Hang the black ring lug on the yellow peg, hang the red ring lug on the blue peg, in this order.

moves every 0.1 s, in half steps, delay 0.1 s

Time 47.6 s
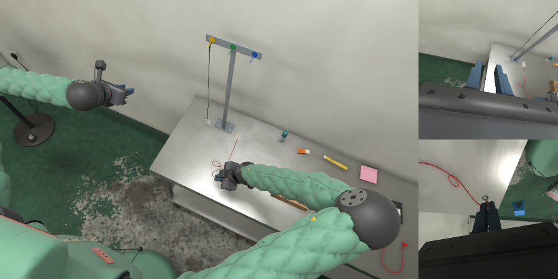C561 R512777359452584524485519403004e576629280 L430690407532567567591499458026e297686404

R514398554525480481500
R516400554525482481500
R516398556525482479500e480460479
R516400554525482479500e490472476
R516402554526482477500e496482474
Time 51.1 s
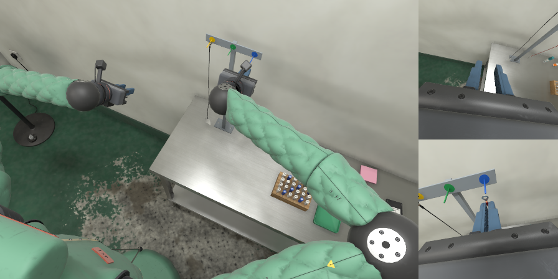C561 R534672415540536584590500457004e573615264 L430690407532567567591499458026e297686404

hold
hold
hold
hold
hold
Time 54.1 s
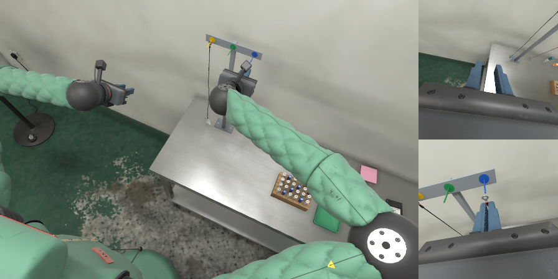C561 R534673415540536584590500457004e573615264 L430690407532567567591499458026e297686404

hold
hold
R503498501
R506498504
R506498506
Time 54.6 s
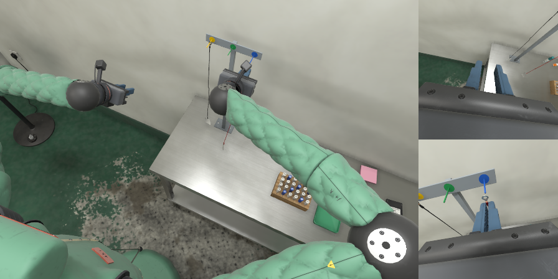C561 R534673416540536584590500457004e573615265 L430690407532567567591499458026e297686404

R504498507
R504496505
R503496503
R504496505
R504496507
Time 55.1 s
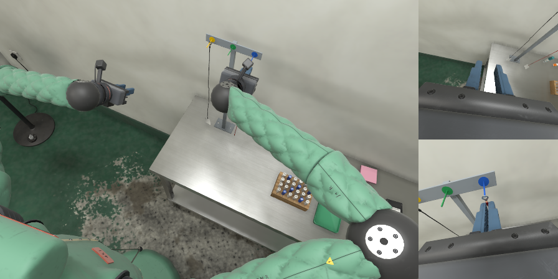C561 R535673418540536584590500457004e573615266 L430690407532567567591499458026e297686404

R506496511
R506496513
R508498516
R509498516
R508498512
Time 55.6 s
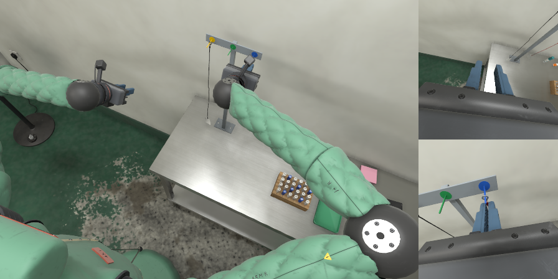C561 R537673422540536584590500457004e573616268 L430690407532567567591499458026e297686404

R507496508
R503496503
hold
hold
hold
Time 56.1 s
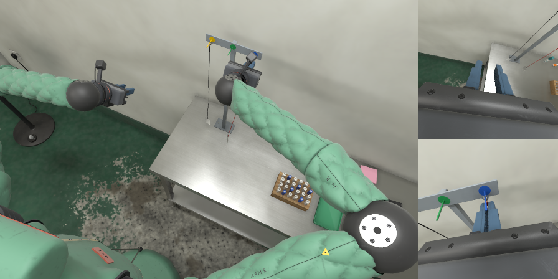C561 R538673424540536584590500457004e572616269 L430690407532567567591499458026e297686404

hold
hold
R501498496
hold
hold
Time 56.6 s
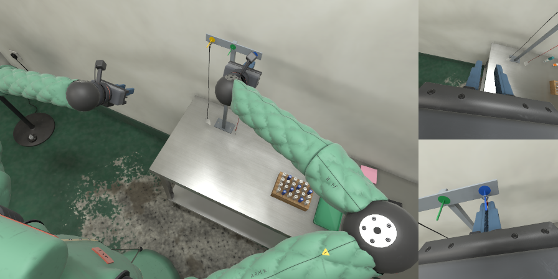C561 R538673424540536584590500457004e572616269 L430690407532567567591499458026e297686404

hold
hold
hold
hold
hold
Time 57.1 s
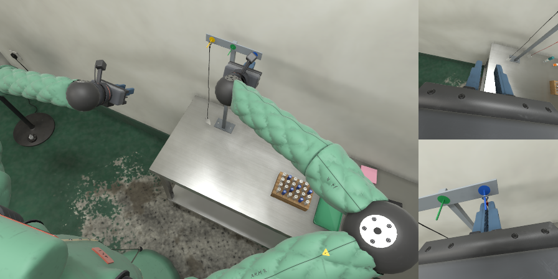C561 R538673424540536584590500457004e572616269 L430690407532567567591499458026e297686404

hold
hold
hold
hold
hold
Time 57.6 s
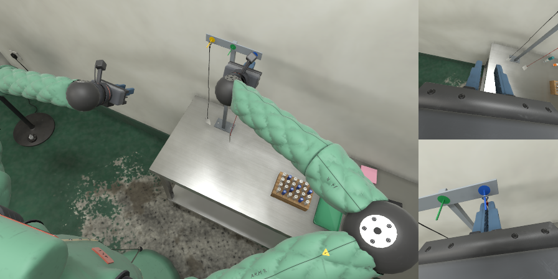C561 R538673424540536584590500457004e572616269 L430690407532567567591499458026e297686404

hold
hold
hold
hold
hold
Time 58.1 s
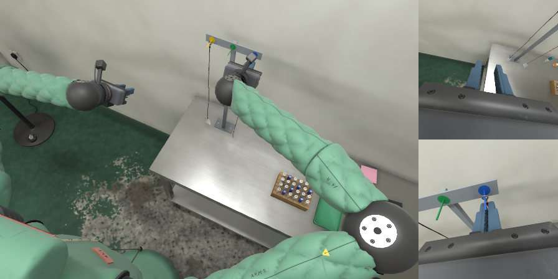C561 R538673424540536584590500457004e572616269 L430690407532567567591499458026e297686404

hold
hold
hold
hold
hold
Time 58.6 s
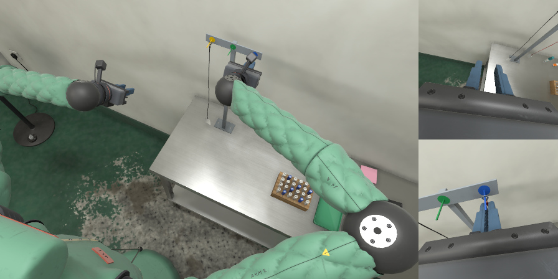C561 R538673424540536584590500457004e572616269 L430690407532567567591499458026e297686404

hold
hold
hold
hold
hold
